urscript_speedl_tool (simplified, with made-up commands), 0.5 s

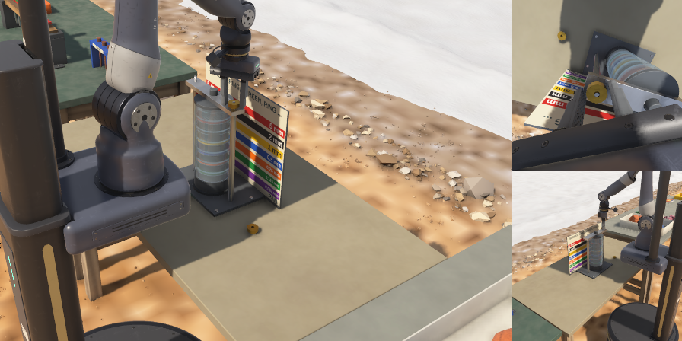R -22 665 1380, 0 100 1, -94 0 33, 36. Base. Camera 975, 3 53 85, 100 -5 0

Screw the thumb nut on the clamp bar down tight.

speedl(in_tool([-0.001, 0.001, -0.001, 0.00, 0.00, 1.52]), a=5)
rq_move(208)
set_base([0.000, 0.000, 0.000])
